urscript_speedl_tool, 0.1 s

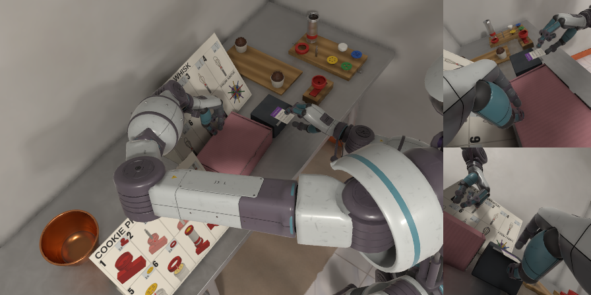R 127 1268 1019, -63 57 53, -45 -82 35, 20, tips 21 30 153, 23 86 155, 9 54 93. L -142 1220 957, 15 97 -18, -62 -5 -78, 0, tips 21 -45 153, 24 -71 155, 8 -54 93. Base. Camera 2159, -8 81 58, 99 10 0

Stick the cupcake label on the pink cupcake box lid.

speedl(in_tool([0.001, -0.001, 0.016, 0.00, 0.00, 0.00]), a=5) # right
rq_move(214) # right
set_thumb([0.000, 0.000, 0.000]) # right
set_index([0.000, 0.000, 0.000]) # right
set_middle([0.000, 0.000, 0.000]) # right
speedl(in_tool([0.000, 0.000, 0.000, 0.00, 0.00, 0.00]), a=5) # left
rq_move(255) # left
set_thumb([0.000, 0.000, 0.000]) # left
set_index([0.000, 0.000, 0.000]) # left
set_middle([0.000, 0.000, 0.000]) # left
set_base([0.000, 0.000, 0.00])
